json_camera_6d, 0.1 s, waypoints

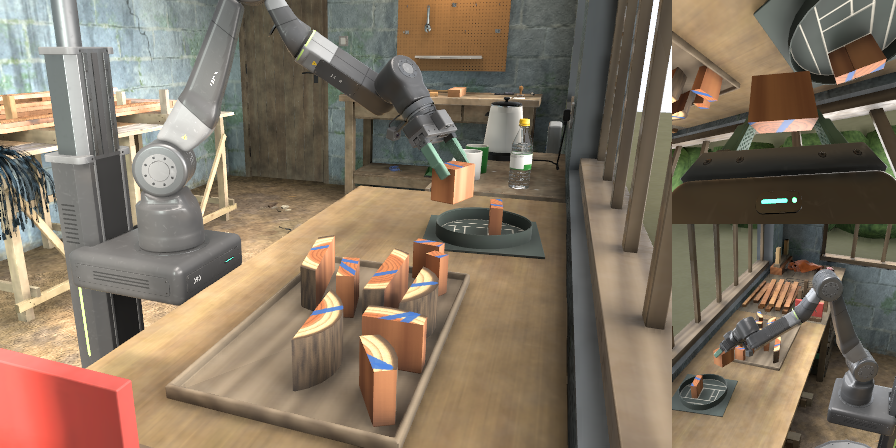R 238 -111 1139, 48 86 -19, 66 -22 72, 79. Base. Camera 402, 0 -96 -29
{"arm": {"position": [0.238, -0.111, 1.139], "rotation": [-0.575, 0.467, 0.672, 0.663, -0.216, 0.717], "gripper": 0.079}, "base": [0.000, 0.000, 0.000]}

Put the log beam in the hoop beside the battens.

{"arm": {"position": [0.287, -0.118, 1.202], "rotation": [-0.692, 0.520, 0.501, 0.424, -0.268, 0.865], "gripper": 0.069}, "base": [0.000, 0.000, 0.000]}
